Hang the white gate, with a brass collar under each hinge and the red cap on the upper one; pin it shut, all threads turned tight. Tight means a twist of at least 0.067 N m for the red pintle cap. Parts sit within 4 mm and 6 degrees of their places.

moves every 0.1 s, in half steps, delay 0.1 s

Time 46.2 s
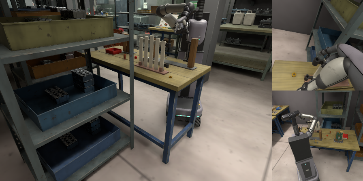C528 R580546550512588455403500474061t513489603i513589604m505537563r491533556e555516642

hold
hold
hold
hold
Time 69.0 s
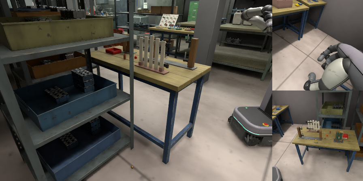C528 R745549549537588471438500421020t514517590i514562592m506537563r491534555e751524655

R480564555496528499500
R474588578493540498500
R472592585493542498500
R474594584493542498500
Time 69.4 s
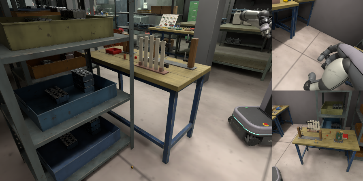C528 R742559558532587463426498432020t514517590i514562592m506537563r491534555e754525663

R473596582494542500500
R473596582494544500500
R471596583493544498500
R471596581493544498500e528570563
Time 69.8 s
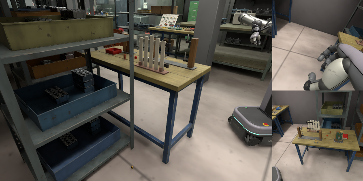C528 R736578574520585451410496456020t514517590i514562592m506537563r491534555e761532680

R471596581493542498500e531580560
R471596581496544499500
R471596581496544499500
R473596580496544499500
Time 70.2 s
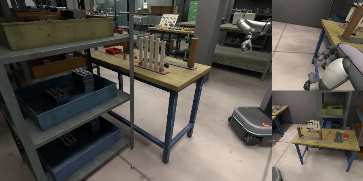C528 R731592586510583445403496477020t514517590i514562592m506537563r491534555e765543688

R473596580494542500500
R473596580494542500500
R471596581494544500500
R471596581494544500500
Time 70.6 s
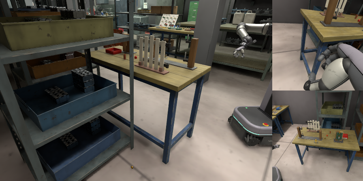C528 R725611602494580441400497506020t514517590i514562592m506537563r491534555e774556695

R471596581494544500500e536552517
R473596580496544499500e530550512
R473596580496544499500
R473596580494544500500
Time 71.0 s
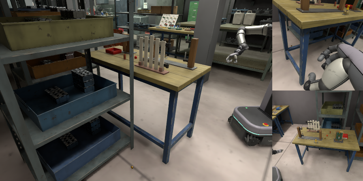C528 R720625614481578441404498528020t514517590i514562592m506537563r491534555e778563697

R472590577494540500500
R482564553496528499500
hold
hold
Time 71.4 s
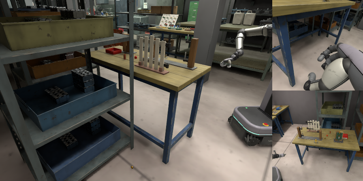C528 R716639626469576443412500548020t514517590i514562592m506537563r491534555e780569697

R500500500
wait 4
R499498498
hold
hold
B501502502
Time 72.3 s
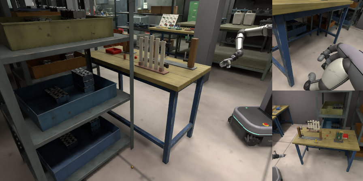C528 R715639627469576444413500549020t514517590i514562592m506537563r491534555e780569697

B506510508
B512521517
B518532526
B522541533
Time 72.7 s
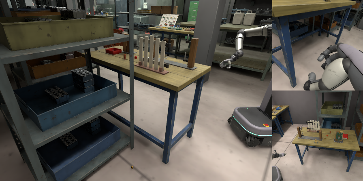C528 R713639620470576443411500546020t514517590i514562592m506537563r491534555e775569692

B526549539
B528554544
B529556546
B530557546
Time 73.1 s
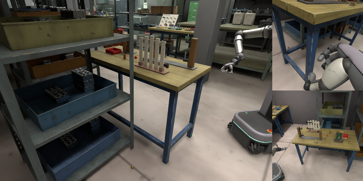C528 R701639586477576440407500536020t514517590i514562592m506537563r491534555e755569664

B529556545
B527552542
B524545537
R502498501 B520537531
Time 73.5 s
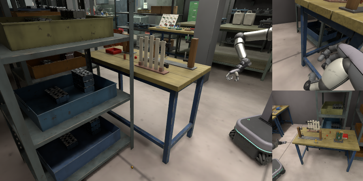C528 R692640543485577437403500523020t514517590i514562592m506537563r491534555e735569629

B515527523
B509517514
B504507505
B503502500
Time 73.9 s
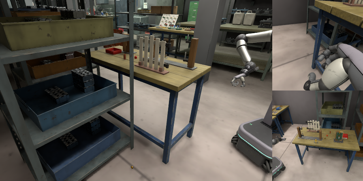C528 R689640520490577437401500516020t514517590i514562592m506537563r491534555e727569609

B507502499
B513506498
B519509497
B524512497
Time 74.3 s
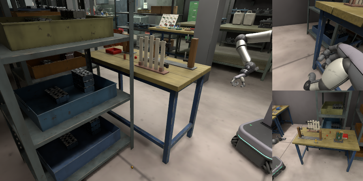C528 R688639519489576436401500516020t514517590i514562592m506537563r491534555e725569607

B529514496
B533516495
B537518495
B541520495
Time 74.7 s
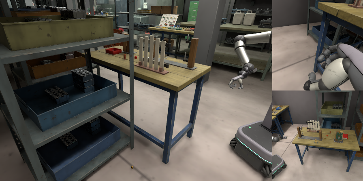C528 R678639511489576436402500518020t514517590i514562592m506537563r491534555e716569598

B546522494
B550524493
B553525492
B556526492
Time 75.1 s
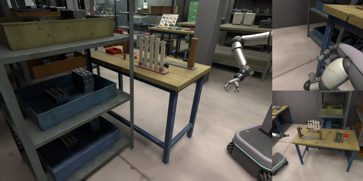C528 R661639495487576437402500520020t514517590i514562592m506537563r491534555e699569580

B559528492
B561529491
B563530491
B565531491
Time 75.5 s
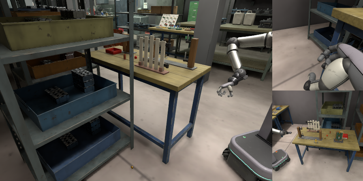C528 R642639481486576437402500522020t514517590i514562592m506537563r491534555e685569567

B566532491
B567532490
B567532490
B567532491
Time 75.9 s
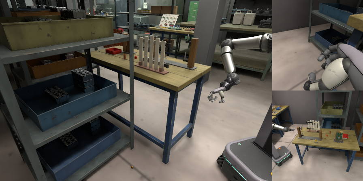C528 R616639461484576438403500525020t514517590i514562592m506537563r491534555e658569543

B567532491
B566531491
B565531491
B563530491
